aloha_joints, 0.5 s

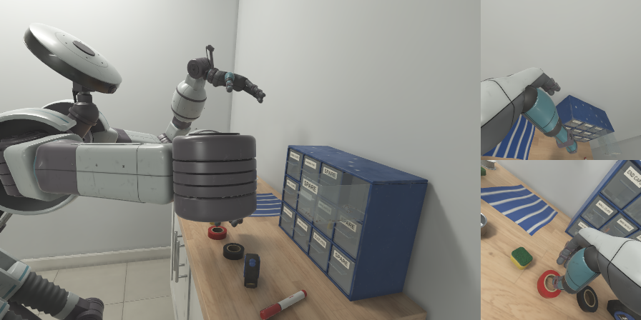R joints 138 50 -106 141 54 -79 93, 575 -91 923, 2 0 -100, 100 7 2, 30, tips 22 32 153, 30 82 155, 6 83 154. L joints 100 42 -16 117 76 -86 95, 689 142 1331, 12 -91 -40, -97 -19 12, 119, tips 21 13 152, 30 -130 154, 6 -130 154. Torso joints 342. Camera 319 -936 1335, 32 92 -23, 95 -31 8
[1.745, 0.733, -0.275, 2.041, 1.330, -1.493, 1.656, 1.00, 0.021, 0.013, 0.152, 0.030, -0.130, 0.154, 0.006, -0.130, 0.154, 2.407, 0.873, -1.853, 2.454, 0.936, -1.374, 1.615, 0.25, 0.022, 0.032, 0.153, 0.030, 0.082, 0.155, 0.006, 0.083, 0.154, 0.342]

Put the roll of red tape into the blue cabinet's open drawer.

[1.746, 0.733, -0.274, 2.041, 1.332, -1.494, 1.657, 1.00, 0.021, 0.013, 0.152, 0.030, -0.130, 0.154, 0.006, -0.130, 0.154, 2.352, 0.860, -1.885, 2.452, 0.840, -1.369, 1.648, 0.21, 0.022, 0.036, 0.153, 0.030, 0.079, 0.154, 0.006, 0.081, 0.154, 0.341]
